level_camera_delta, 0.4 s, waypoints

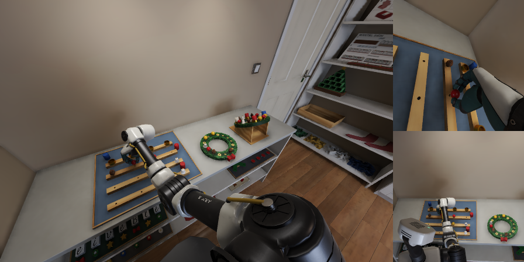R -336 585 458, 0 100 0, -100 0 3, 19, tips 15 28 124, 24 62 125, 6 62 125, -10 40 61, -21 40 55. Base. Camera 1473, 1 62 78, 100 -2 0

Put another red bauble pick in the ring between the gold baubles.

R544449526500515499485t502513497i499493498m500495498r500501496l500501497 B500500500
